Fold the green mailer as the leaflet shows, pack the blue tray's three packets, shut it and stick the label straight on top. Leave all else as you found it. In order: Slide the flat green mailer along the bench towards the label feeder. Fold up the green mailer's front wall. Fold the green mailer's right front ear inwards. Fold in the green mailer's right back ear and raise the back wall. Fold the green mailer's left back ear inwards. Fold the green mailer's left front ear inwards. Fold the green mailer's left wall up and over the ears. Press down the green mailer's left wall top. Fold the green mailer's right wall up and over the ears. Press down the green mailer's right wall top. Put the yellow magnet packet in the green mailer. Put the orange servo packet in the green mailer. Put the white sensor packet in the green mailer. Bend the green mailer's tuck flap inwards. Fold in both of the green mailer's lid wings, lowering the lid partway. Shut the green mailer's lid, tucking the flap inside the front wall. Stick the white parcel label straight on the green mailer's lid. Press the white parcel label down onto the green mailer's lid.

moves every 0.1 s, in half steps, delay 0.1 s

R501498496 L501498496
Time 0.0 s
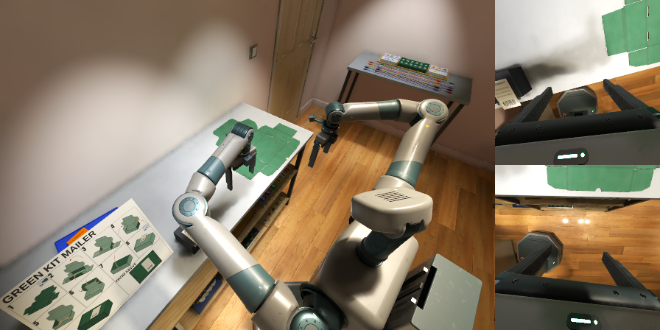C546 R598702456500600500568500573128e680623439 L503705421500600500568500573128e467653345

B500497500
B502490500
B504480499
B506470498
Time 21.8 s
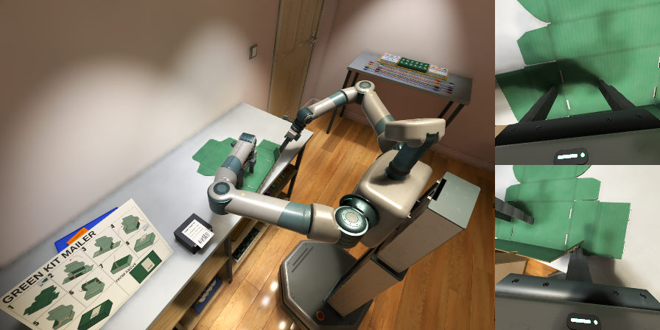C546 R554736500459589483542535584000e660654535 L510744455502600499549500587103e487673374

R430496436484496484500
R455508428490496483500
R476514422492496483500
R498520411494498483500
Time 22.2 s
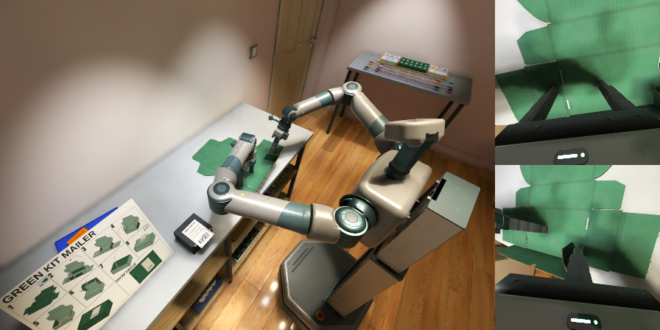C546 R542735491469591472543539581000e642654531 L510744455502600499549500587103e487673374

R511520403496498483500
R512514423498498488500
R505506462
R493494525e496506499
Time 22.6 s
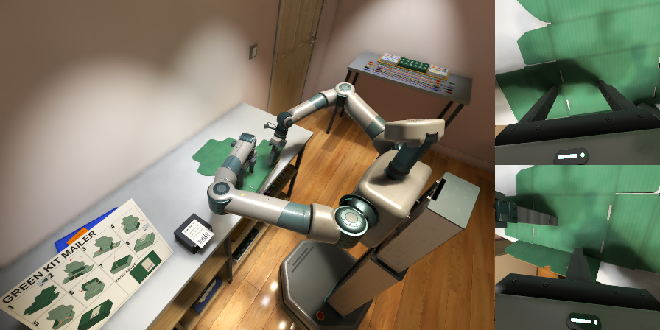C546 R542738476478593470545537581000e633654528 L510744455502600499549500587103e487673374

R482486576e509508505
R484478609501500496500e509506505
R491476618503498492500
R492480620510496487500
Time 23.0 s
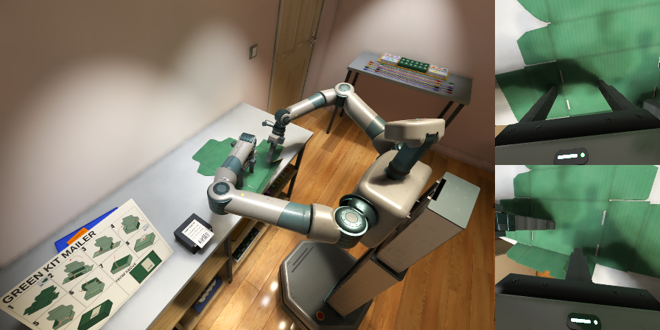C546 R540737484479593469546537581000e633654528 L510744455502600499549500587103e487673374

R486484619516494486510
R476490610522492485508
R465496596524492485517
R446508576526490485500
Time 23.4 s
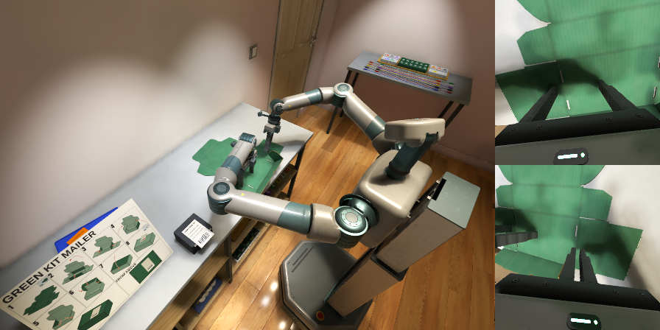C546 R538734504487596475546528584006e630654527 L510744455502600499549500587103e487673374

R426518559526490487528e386508435
R413528545526490487500
R412532537526492487538
R432534523519494490500
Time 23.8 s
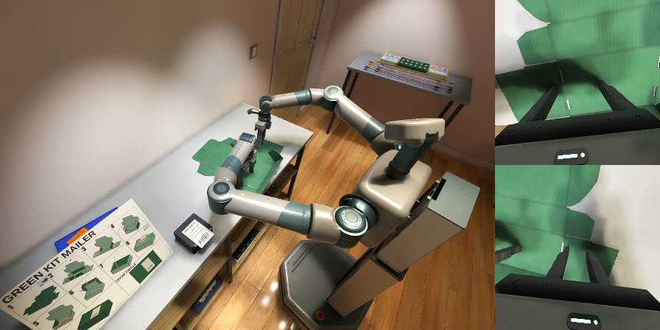C546 R527736515496599487542513590042e614655518 L510744455502600499549500587103e487673374

R458536513
R479524505
hold
R498504502
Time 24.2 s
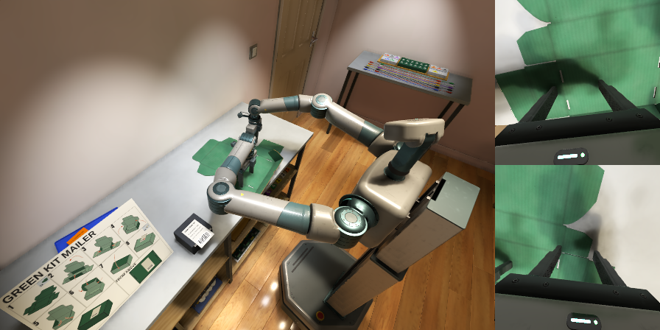C546 R518742518501600495540504591080e601660508 L510744455502600499549500587103e487673374

hold
hold
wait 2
R496510497500498500500
R491518495500494500500
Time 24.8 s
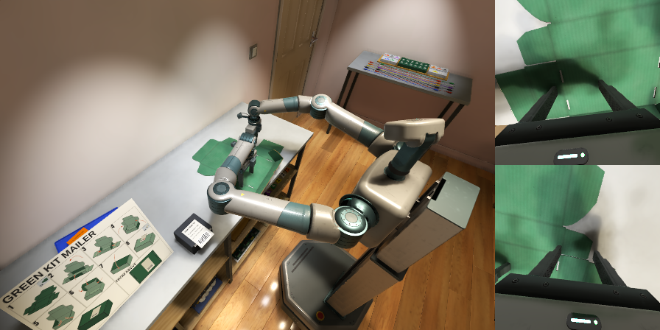C546 R518742518500600495540504591080e601660508 L510744455502600499549500587103e487673374

R487518488
R488510486
R490506487
R493504491501500504500
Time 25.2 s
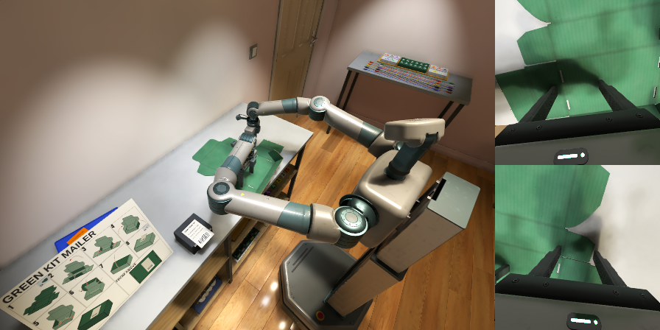C546 R516744517501600496538503592080e599662506 L510744455502600499549500587103e487673374

R495502493506500515500
R497498496512502528500
R497494496517502537500
R497492496519502541500
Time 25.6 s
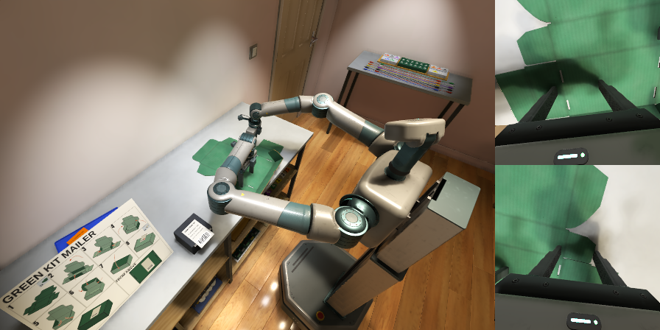C546 R516744517492600501539502592080e603659510 L510744455502600499549500587103e487673374

R497492494521502541500
R495488491517504539500e556460532
R491474489506516531500e536464517
R486460486493526521500
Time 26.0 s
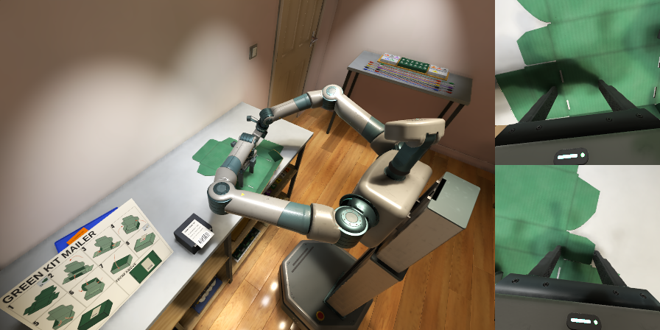C546 R515743517470594513541500591081e615652518 L510744455502600499549500587103e487673374

R479444475489524511500
R477436463487514504497
R473438444486502502500
R471452430480492501489
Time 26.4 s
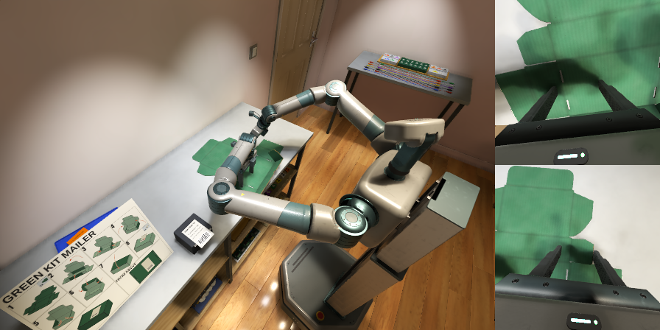C546 R512732513465593512551508586078e617645517 L510744455502600499549500587103e487673374

R471476432470486496500
R470498440463484491478
R472526452459486487500
R473548458459488487474
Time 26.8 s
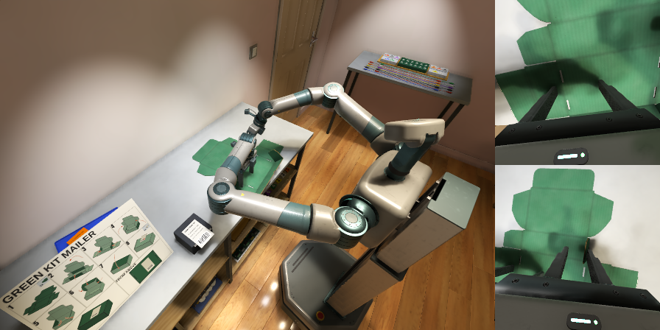C546 R508730504467594496545519587046e614648516 L510744455502600499549500587103e487673374

R475564458465492487500
R478564455473494492480
R484548466
R495536491494500497500
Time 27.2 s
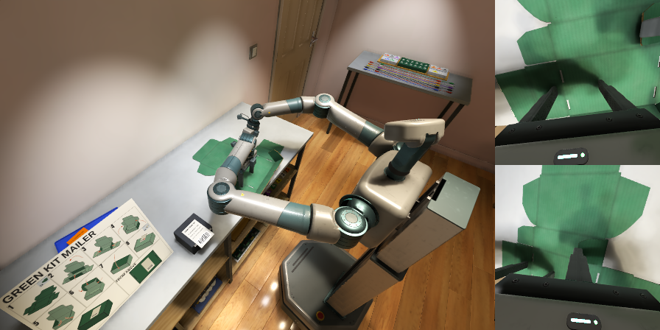C546 R504739496475594476543533584000e606662512 L510744455502600499549500587103e487673374

hold
R500498500
R512472520504506497500
R523444543507514491500
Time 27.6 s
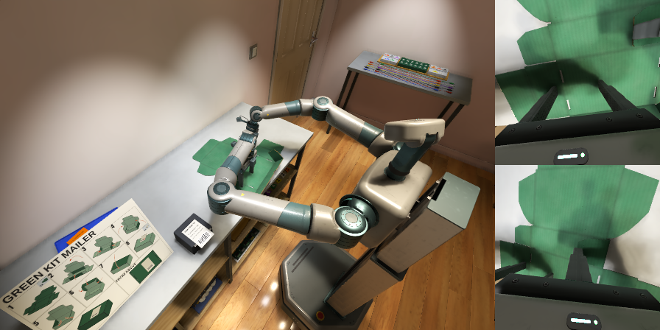C546 R504741495475593474543534583000e604665511 L510744455502600499549500587103e487673374

R530426560507538481500e505432495
R530428562504564472500
R527438556502582468500
R524448550502588466510
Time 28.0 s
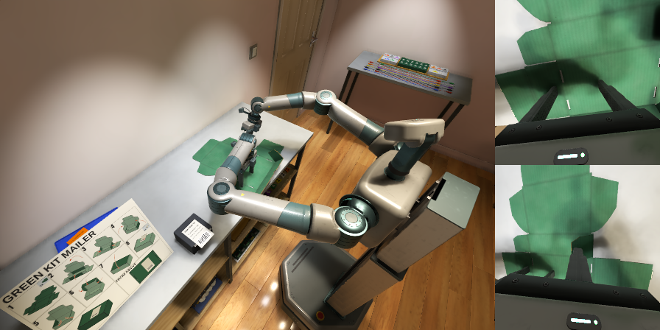C546 R508730505481596482565526572000e606656511 L510744455502600499549500587103e487673374

R522458535506592469506
R521470523510594471510
R523476511514596474500
R523482507514596474540
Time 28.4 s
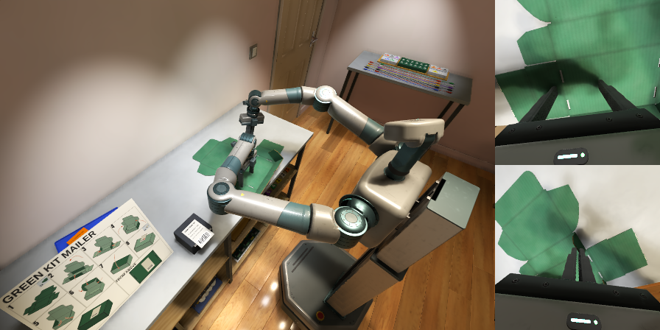C546 R512723510493600494597508523019e601646505 L510744455502600499549500587103e487673374

R520486503509594479532
R514494498502592484537
R511502495499582492500e482494482
R511516493499570494534e489504491
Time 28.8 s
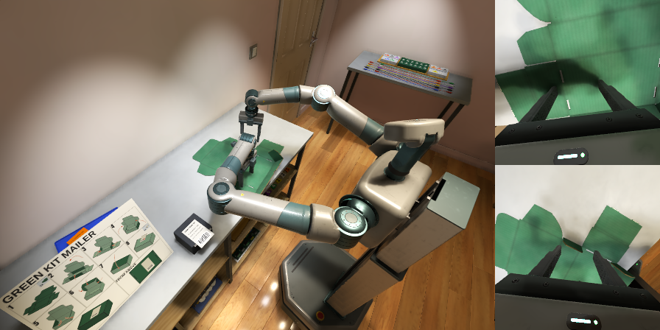C546 R514721511501600499597498477084e598644501 L510744455502600499549500587103e487673374

R511548493501546496500e494518499
R511582493500524498515e495542509
R509588495e497544510
R506568497
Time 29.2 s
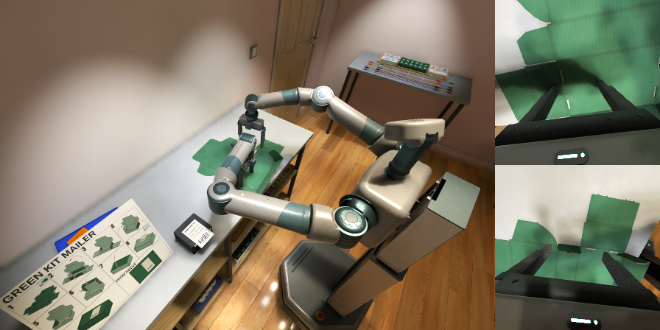C546 R516730510503600498588496453128e597645500 L510744455502600499549500587103e487673374

R504538497
R502516498
hold
hold
